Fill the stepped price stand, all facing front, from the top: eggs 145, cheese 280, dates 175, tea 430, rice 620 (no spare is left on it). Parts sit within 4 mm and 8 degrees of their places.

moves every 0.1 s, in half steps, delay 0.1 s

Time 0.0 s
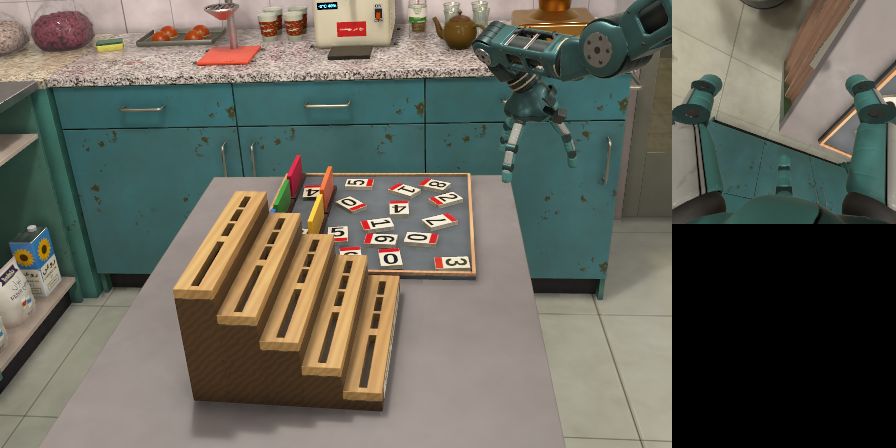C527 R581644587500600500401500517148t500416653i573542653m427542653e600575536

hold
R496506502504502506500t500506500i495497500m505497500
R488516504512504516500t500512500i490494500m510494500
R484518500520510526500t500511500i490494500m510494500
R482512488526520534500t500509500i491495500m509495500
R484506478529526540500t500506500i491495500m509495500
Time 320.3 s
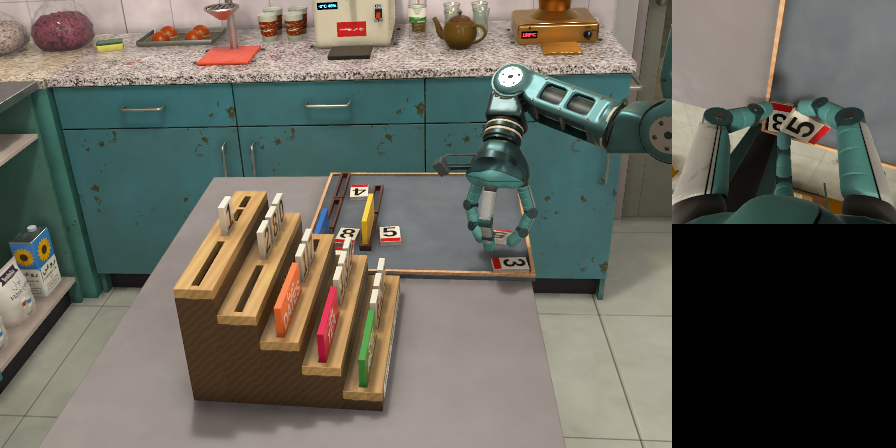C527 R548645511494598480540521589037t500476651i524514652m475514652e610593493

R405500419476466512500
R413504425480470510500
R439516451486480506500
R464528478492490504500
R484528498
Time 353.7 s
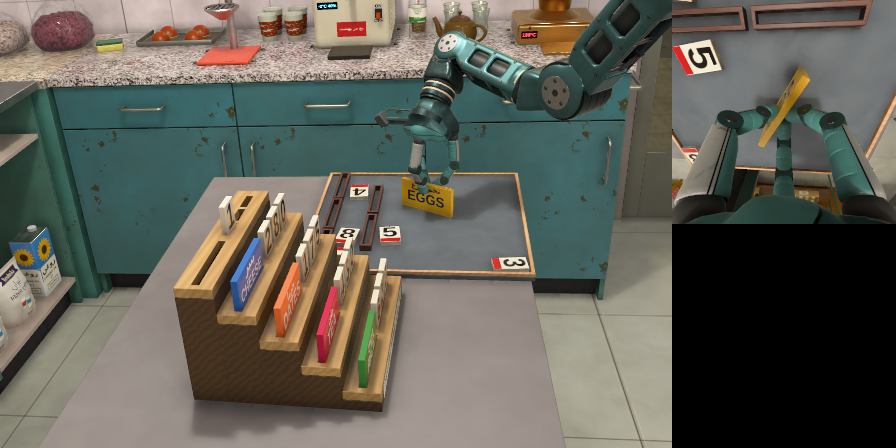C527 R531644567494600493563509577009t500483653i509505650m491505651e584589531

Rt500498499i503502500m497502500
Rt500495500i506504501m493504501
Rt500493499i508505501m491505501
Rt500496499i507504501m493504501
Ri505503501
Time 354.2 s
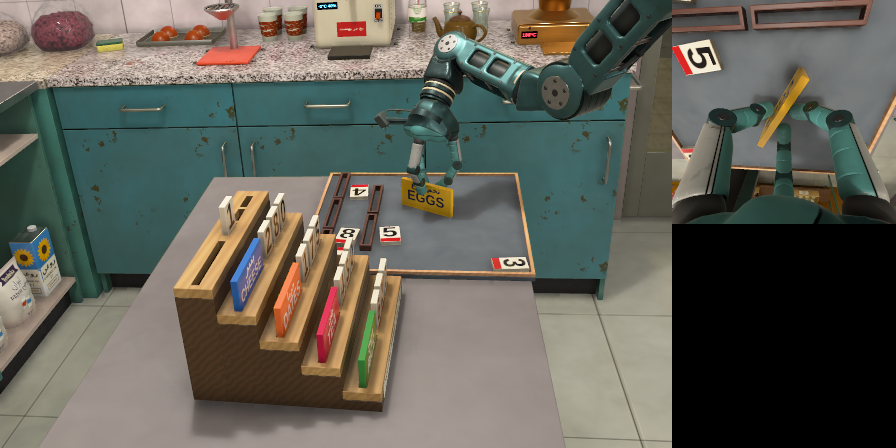C527 R531644567494600493563509577025t500476653i516509651m483510652e584589531

Rt500501500
hold
hold
hold
Rm499500500
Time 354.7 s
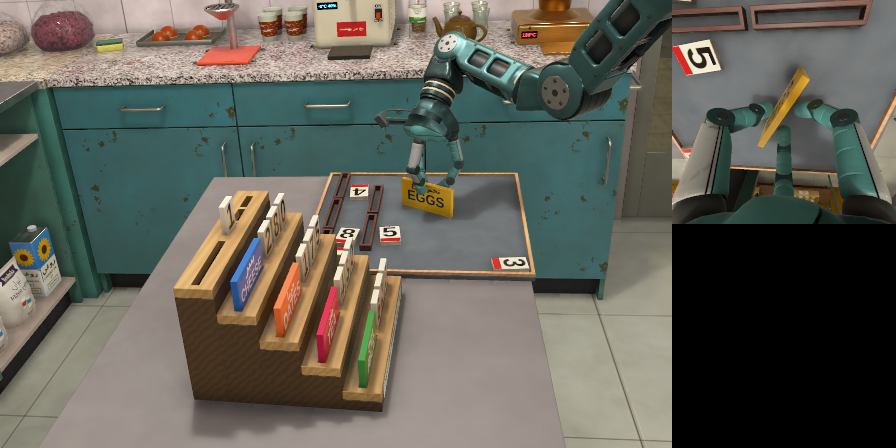C527 R531644567494600493563509577029t500477652i519511652m481511652e584589531

hold
R500494500
R500482500
R498468500504498500500
R494460502512490502500
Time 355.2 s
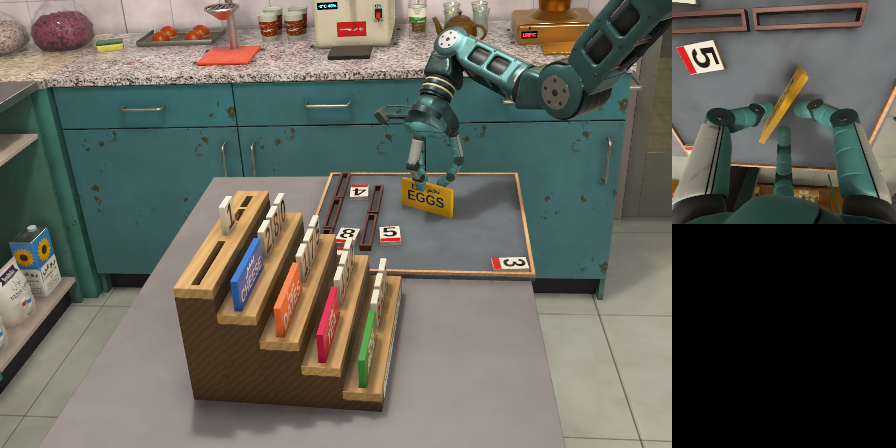C527 R531641568494600494563509577029t500477652i519511652m480512652e584589531

R490462502526476506500
R482478502548458513500
R480494500562442515500
R484498496564434511500
R488496494562430507500
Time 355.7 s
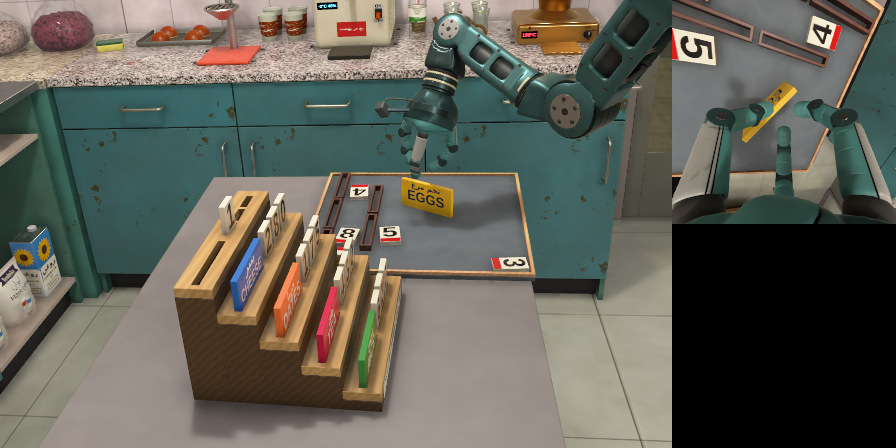C527 R526635569481594528532479592029t500477652i520511652m480512652e585594523

R492492496560424503500
R496490498556422497500
R498490498552420489500
R500492498548420483500
R504496498544418477500
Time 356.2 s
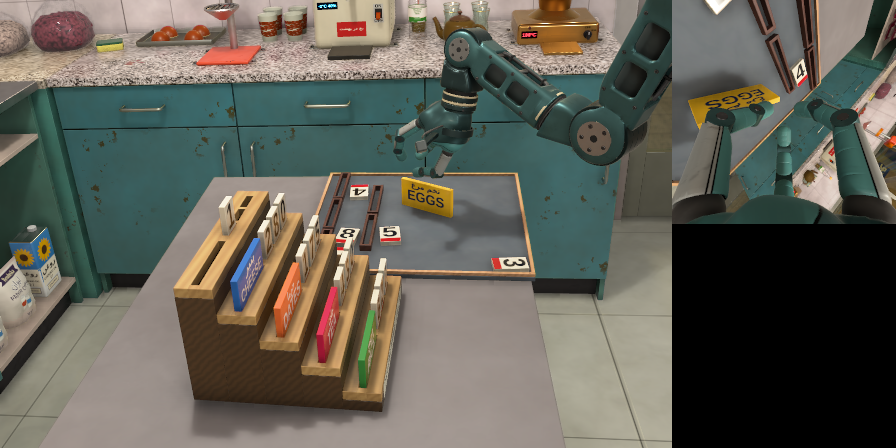C527 R524632569452573549467434567029t500477652i520511652m480512652e591600511

R504498498538418470500
R504500498532420462500
R504502498529420456500
R506502496527420452500
R506502494525422448500
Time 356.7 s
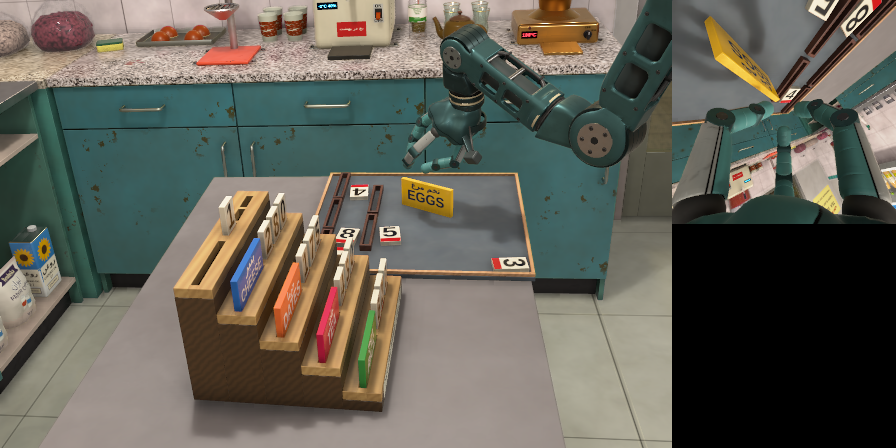C527 R526632568445577531418442498029t500477652i520511652m480512652e591600510

R506502492521424446500
R506502492519424446500
R508508492517428446500
R506516494515438452500
R506530494508460468500
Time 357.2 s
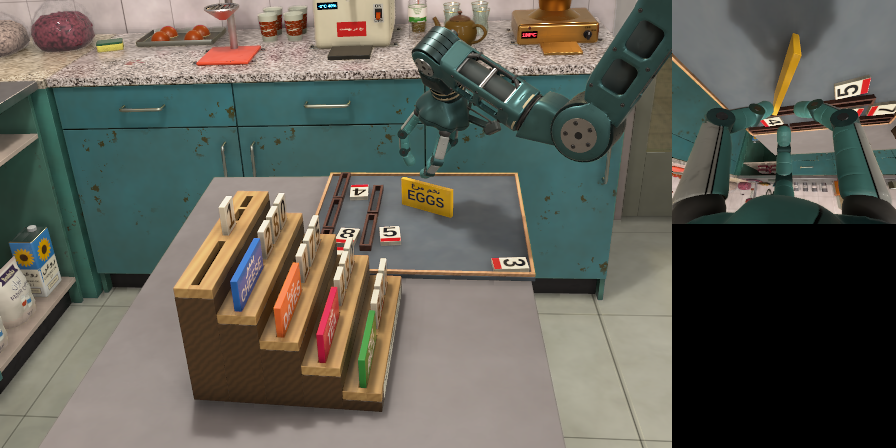C527 R528634566473595516427490433029t500477652i520511652m480512652e584598510

R504532496504480484500
R502520498
hold
hold
hold
R500506500
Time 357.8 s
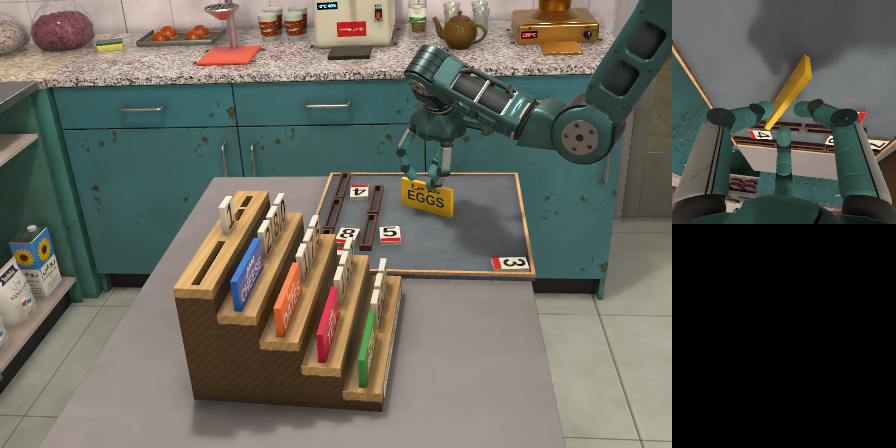C527 R529639565482597516436500423029t500477652i520511652m480512652e583598509

R500512500500498500500t500503500i499499500m502499500
R502516500t500502499m502499499
R502518500t500505498i494496498m506496498
R500516500t500502500i498499500m502499500
R500514498t500502500i498499499m502499499
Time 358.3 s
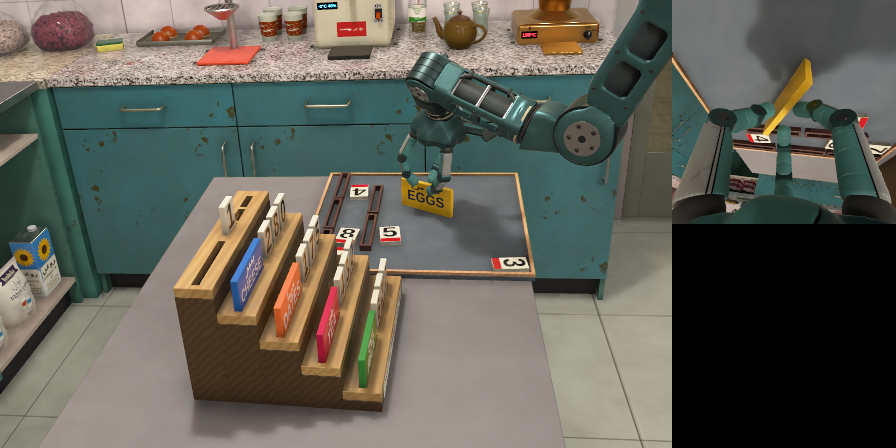C527 R529642565481597515437500423024t500480651i518510652m482510651e584599508

Rt500499501i501501501m499501501
R500502500t500503501i498499501m502499501
hold
Rt500504501i497498501m503498501
Rt500505500i496498500m504498500
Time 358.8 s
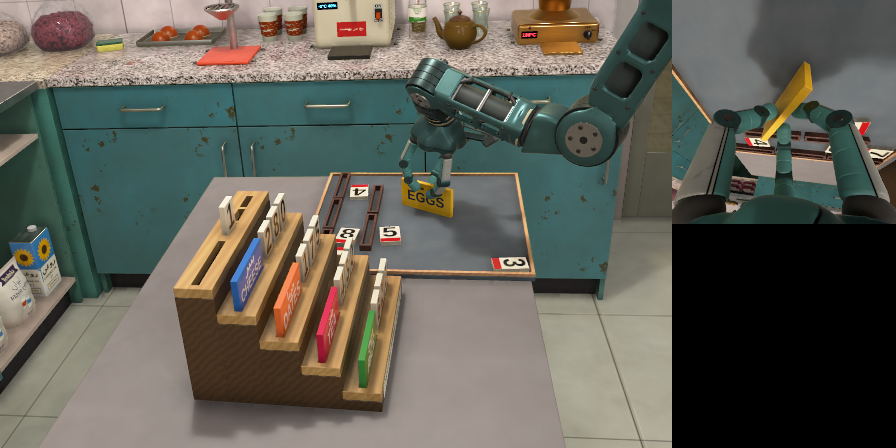C527 R529644565481597515437500423018t500483653i515509652m485509652e584599508

Rt500506500i496497500m504498500
Rt500501499i499500499m505497499
Rt500504498i497498498m503498498
Rt500508496i492496496m507496496
Rt500512494i489493494m510494494
